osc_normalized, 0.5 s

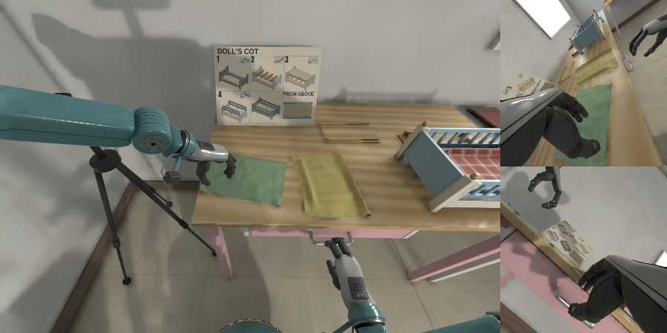R 337 -215 760, 68 0 -73, 73 0 68, 36, tips 15 21 124, 21 73 126, 4 72 125. L 502 88 883, 0 0 -100, -51 86 0, 46, tips 15 -16 124, 21 -77 126, 4 -77 125. Base. Head 0 49. Camera 165 0 1312, 66 0 -75, 0 -100 0

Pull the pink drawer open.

[-0.012, -0.109, -0.066, -0.001, -0.237, 0.002, 0.25, 0.000, 0.000, 0.000, 0.000, 0.000, 0.000, 0.000, 0.000, 0.000, 0.055, -0.101, 0.003, 0.001, 0.003, -0.559, 0.04, 0.000, 0.000, 0.000, 0.000, 0.000, 0.000, 0.000, 0.000, 0.000, 0.000, 0.000, 0.000, 0.000, 0.000]
